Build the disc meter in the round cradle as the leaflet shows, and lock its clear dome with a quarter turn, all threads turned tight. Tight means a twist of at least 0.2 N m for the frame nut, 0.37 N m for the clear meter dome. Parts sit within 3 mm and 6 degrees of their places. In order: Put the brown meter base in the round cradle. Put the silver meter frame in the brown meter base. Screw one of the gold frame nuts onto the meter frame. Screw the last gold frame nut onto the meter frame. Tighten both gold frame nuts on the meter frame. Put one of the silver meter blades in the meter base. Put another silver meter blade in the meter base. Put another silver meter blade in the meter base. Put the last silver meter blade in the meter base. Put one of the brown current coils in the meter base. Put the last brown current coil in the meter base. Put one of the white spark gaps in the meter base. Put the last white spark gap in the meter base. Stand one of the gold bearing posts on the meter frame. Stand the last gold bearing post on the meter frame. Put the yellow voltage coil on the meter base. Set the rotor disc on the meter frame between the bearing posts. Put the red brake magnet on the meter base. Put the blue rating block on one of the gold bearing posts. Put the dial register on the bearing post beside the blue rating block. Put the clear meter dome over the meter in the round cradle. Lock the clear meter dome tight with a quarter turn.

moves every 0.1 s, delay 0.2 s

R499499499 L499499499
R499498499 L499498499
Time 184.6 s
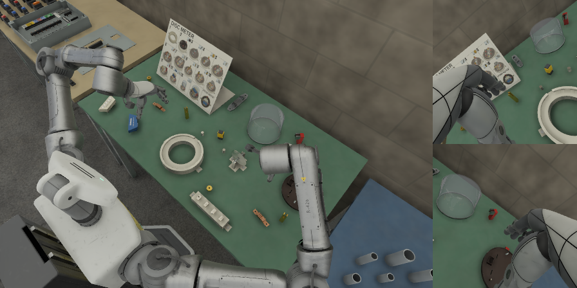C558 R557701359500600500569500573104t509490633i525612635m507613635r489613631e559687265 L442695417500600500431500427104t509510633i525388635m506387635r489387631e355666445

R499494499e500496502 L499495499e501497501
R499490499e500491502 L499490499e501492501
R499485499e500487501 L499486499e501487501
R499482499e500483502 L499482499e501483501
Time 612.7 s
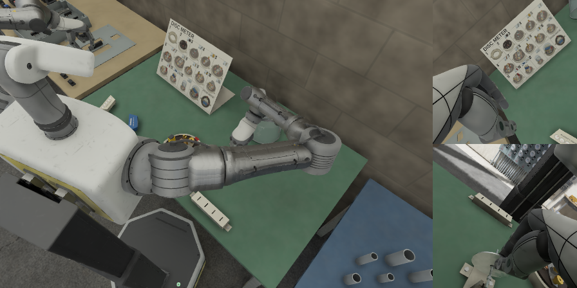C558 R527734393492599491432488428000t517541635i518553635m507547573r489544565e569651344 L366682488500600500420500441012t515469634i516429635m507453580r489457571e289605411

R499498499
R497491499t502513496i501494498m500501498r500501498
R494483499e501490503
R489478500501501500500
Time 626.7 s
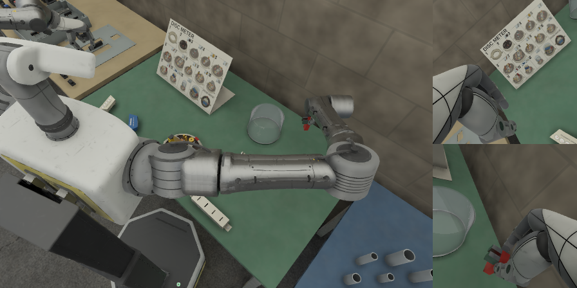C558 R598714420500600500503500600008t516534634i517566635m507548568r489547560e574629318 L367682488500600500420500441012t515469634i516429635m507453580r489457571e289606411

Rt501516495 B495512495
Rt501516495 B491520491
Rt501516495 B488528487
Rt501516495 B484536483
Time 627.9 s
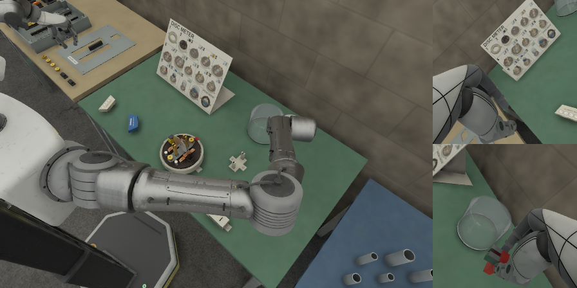C558 R565715397500600500517500599008t516534634i517566635m507548568r489547560e526629299 L345682495500600500412500452012t515469634i516429635m507453580r489457571e257606430

Rt501516495 B474563470
Rt501516495 B476561471
Rt501516495 B477557473
Rt501516495 B478552475
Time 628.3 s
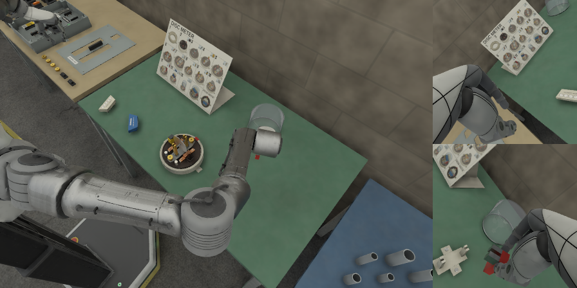C558 R540714384501600500526500597008t516534634i517566635m507548568r489547560e494629289 L330682502500600500408500461012t515469634i516429635m507453580r489457571e237606446

Rt501516495 B480547478
Rt501516495 B483541480
Rt501516495 B486534484
Rt501516495 B489526487
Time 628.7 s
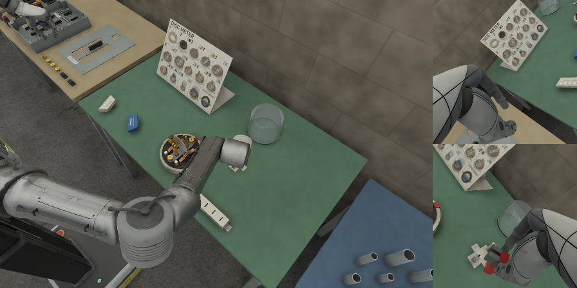C558 R519714375501600500533500594008t516534634i517566635m507548568r489547560e466629284 L319682509500600500405500468012t515469634i516429635m507453580r489457571e222606460

Rt501516495 B492518491
Rt501516495 B496509495
Rt501516495
Rt501516495
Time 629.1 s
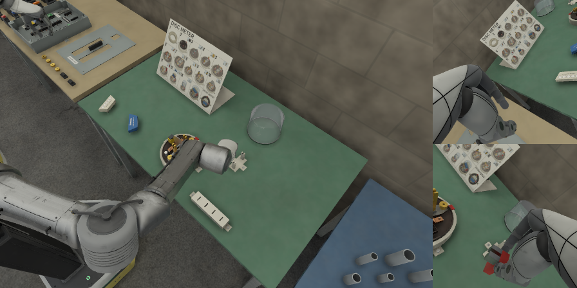C558 R508714371501600500537500593008t516534634i517566635m507548568r489547560e451629283 L314682513500600500404500472012t515469634i516429635m507453580r489457571e215606468

Rt501516495
Rt501516495
Rt501516495
Rt501516495
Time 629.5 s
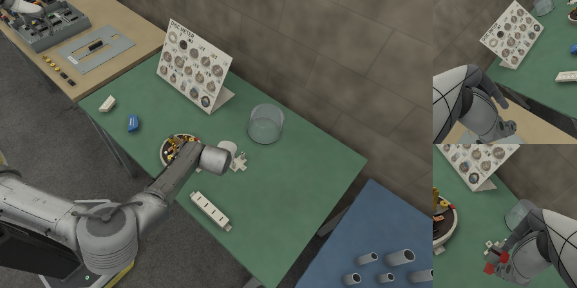C558 R509715370500600500537500593008t516534634i517566635m507548568r489547560e450629282 L315682513500600500404500472012t515469634i516429635m507453580r489457571e215606468

Rt501516495
Rt501516495
Rt501516495
Rt501516495
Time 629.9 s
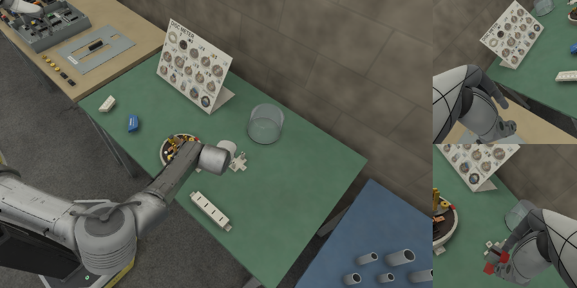C558 R508714370500600500537500593008t516534634i517566635m507548568r489547560e450629282 L314682513500600500404500472012t515469634i516429635m507453580r489457571e215606468

R494499504500501500500t501516495
R486500512500503500500t501516495
R476501519500507500500t500516495
R466503523500512500500t500516495
